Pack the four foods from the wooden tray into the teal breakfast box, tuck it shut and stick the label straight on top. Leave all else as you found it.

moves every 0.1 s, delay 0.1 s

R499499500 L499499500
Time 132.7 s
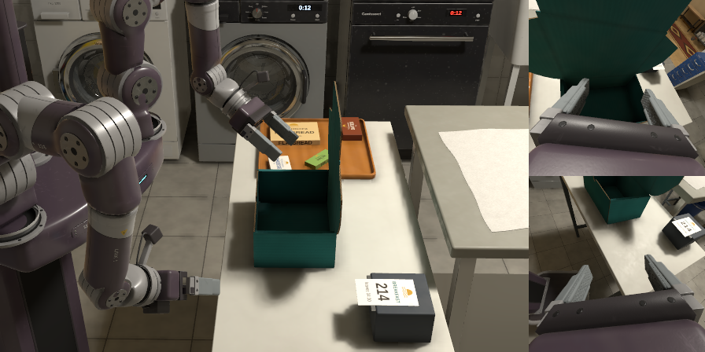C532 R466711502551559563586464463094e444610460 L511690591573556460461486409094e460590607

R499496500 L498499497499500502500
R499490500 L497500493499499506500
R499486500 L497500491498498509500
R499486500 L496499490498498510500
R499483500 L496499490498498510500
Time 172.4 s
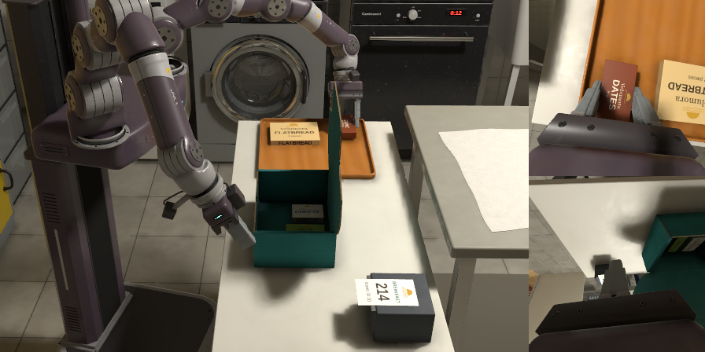C532 R491702524550587507486500599000e436602558 L558735706500587452400500500054e504645717

L490460481500489500500
L484467468499486500500
L478479459499485500500
L476487455499485500500
L476489455500485500500
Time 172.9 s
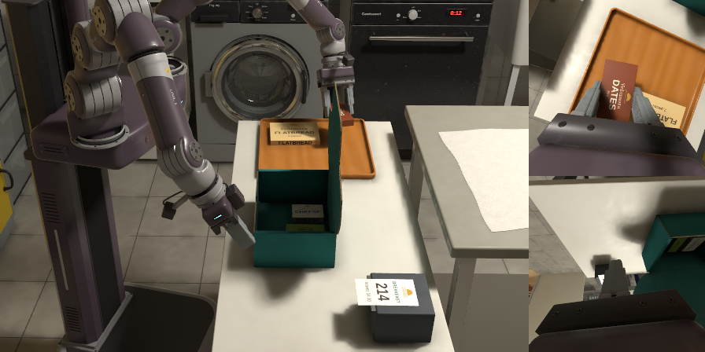C532 R491702524550587507486500599000e436602558 L549722689512587453403501476054e495621707

L475489455500485501500
L474488454499485501500
L474488455499485500500
L475489455499485500500
L475489455499485501500
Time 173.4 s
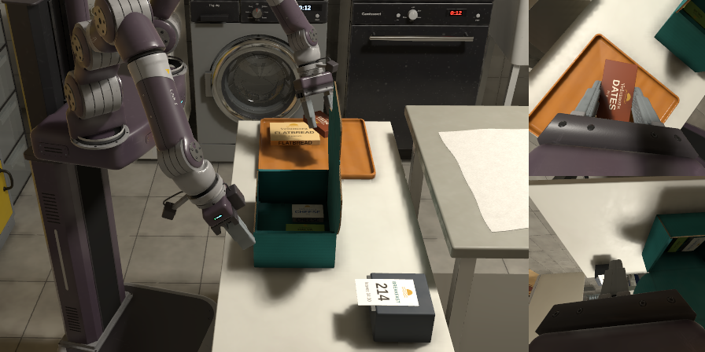C532 R491702524550587507486500599000e437602558 L536716665525587459414501449054e481609691

L475489455499485501500
L476490455499485500500
L478491454499485500500
L481492453499486500500
L485494451499486500500
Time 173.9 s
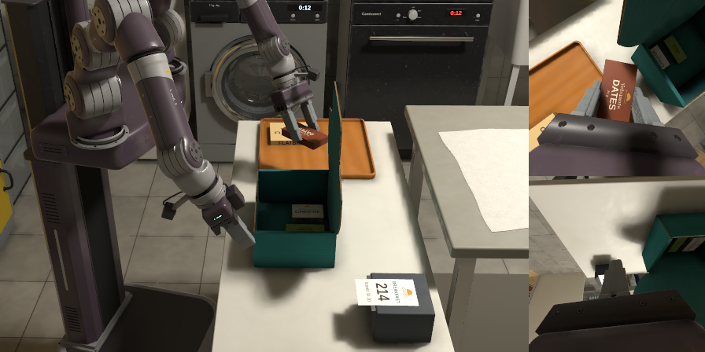C532 R491702524550587507486500599000e437602558 L524712640536587467432501427054e467604677

L490496450499485501500
L493498449499485501500
L497500448499485500500
L500501449499486500500
L502501449499486500500
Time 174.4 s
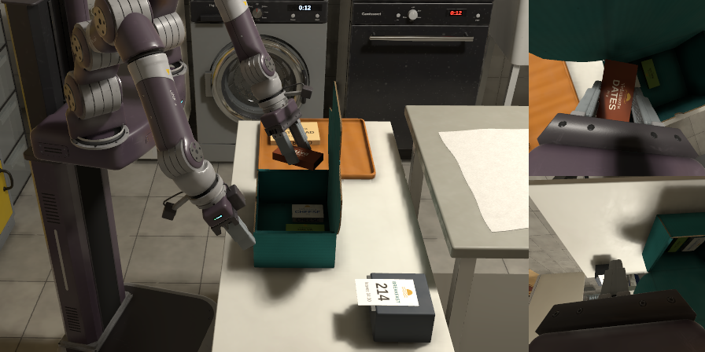C532 R491702524550587507487500599000e437602558 L521711613543588479455501411054e466607657

L502501449499485500500
L502501449499485499500
L502502450499486499500
L502502450499486500500
L503501451499485500500
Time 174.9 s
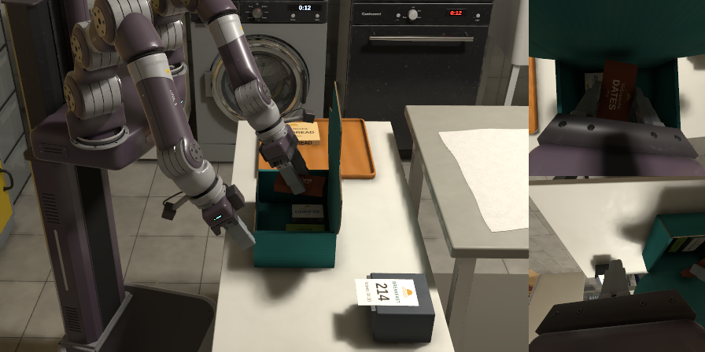C532 R491702524550587507487500599000e437602558 L521713585547588492482501402054e465619637

L502501457499487499500
L502501467499491499500
L502500482499495499500
hold
hold
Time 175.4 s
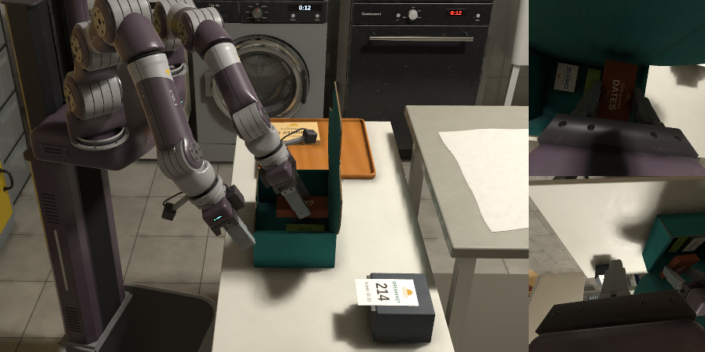C532 R491702524550587507486500599000e437602558 L521714570548587499497501400054e465634627

hold
hold
hold
L500498502
L500498503
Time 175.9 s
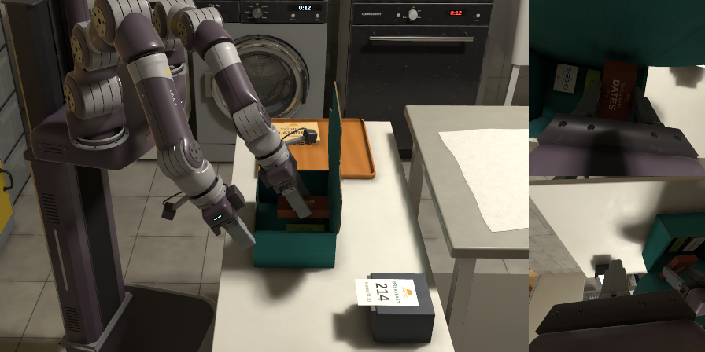C532 R491702524550587507486500599000e437602558 L522714570549587499497500400054e465633627

hold
hold
hold
L500512502
L501527502
L501536501
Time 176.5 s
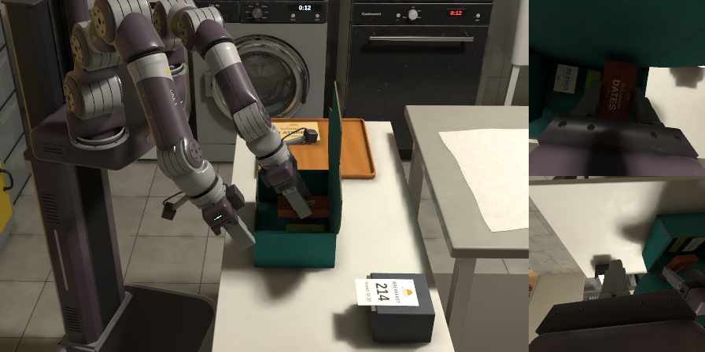C532 R491702524550586507486500599000e437602558 L522718571549587499497500400054e466637626

L500538501
L499537501
L499532501
L499525501
L499517502
